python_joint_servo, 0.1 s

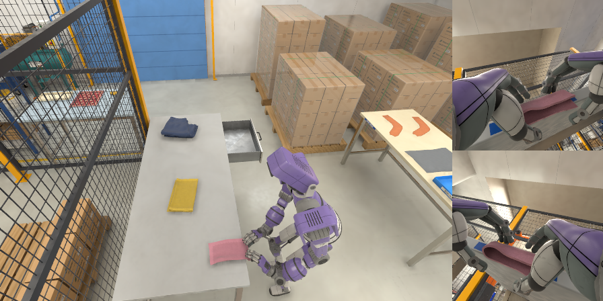R joints 11 12 -42 69 11 63 -8, 337 33 781, 82 54 -21, 17 11 98, 63, tips 15 8 125, 21 86 125, 4 86 125, -13 87 122. L joints 0 -1 8 74 144 -75 -147, 336 102 782, 82 -53 -22, -18 12 -98, 60, tips 15 -9 124, 21 -84 125, 4 -84 125, -13 -85 121. Torso joints 458. Base. Camera 557 722 2262, -8 -73 -68, -99 11 1
right.servo_j([0.189, 0.211, -0.733, 1.212, 0.186, 1.104, -0.146])
right.gripper.move(0.063)
right.move_thumb(0.015, 0.008, 0.125)
right.move_index(0.021, 0.086, 0.125)
right.move_middle(0.004, 0.086, 0.125)
right.move_ring(-0.013, 0.087, 0.122)
left.servo_j([0.000, -0.010, 0.140, 1.292, 2.505, -1.302, -2.559])
left.gripper.move(0.060)
left.move_thumb(0.015, -0.009, 0.124)
left.move_index(0.021, -0.084, 0.125)
left.move_middle(0.004, -0.084, 0.125)
left.move_ring(-0.013, -0.085, 0.121)
torso.move(0.458)
base.move(0.000, 0.000, 0.000)

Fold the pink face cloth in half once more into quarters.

right.servo_j([0.208, 0.207, -0.730, 1.203, 0.189, 1.094, -0.137])
right.gripper.move(0.065)
right.move_thumb(0.015, 0.006, 0.125)
right.move_index(0.021, 0.088, 0.125)
right.move_middle(0.004, 0.088, 0.125)
left.servo_j([0.022, -0.010, 0.141, 1.284, 2.499, -1.291, -2.552])
left.gripper.move(0.061)
left.move_thumb(0.015, -0.008, 0.124)
left.move_middle(0.004, -0.085, 0.125)
left.move_ring(-0.013, -0.086, 0.121)
